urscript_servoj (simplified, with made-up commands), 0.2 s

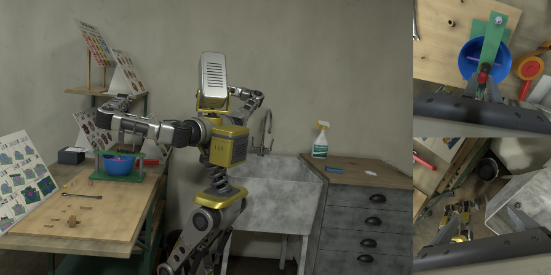R joints 2 115 22 116 -57 99 -147, 308 -349 298, 0 0 -100, 0 -100 0, 110. L joints 100 39 -86 96 -82 99 95, 458 164 199, 0 0 -100, 60 -80 0, 21. Torso joints 414. Base. Camera -757 1244 580, 54 -82 -20, -82 -56 9
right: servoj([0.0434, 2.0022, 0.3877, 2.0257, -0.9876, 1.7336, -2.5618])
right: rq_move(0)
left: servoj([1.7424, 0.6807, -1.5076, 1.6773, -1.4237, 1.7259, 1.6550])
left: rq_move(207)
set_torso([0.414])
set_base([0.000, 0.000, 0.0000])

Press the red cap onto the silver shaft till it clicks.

right: servoj([0.0444, 2.0015, 0.3874, 2.0263, -0.9881, 1.7336, -2.5616])
left: servoj([1.7292, 0.6801, -1.5104, 1.6992, -1.4263, 1.7122, 1.6762])
left: rq_move(255)
set_base([0.000, 0.000, 0.0004])
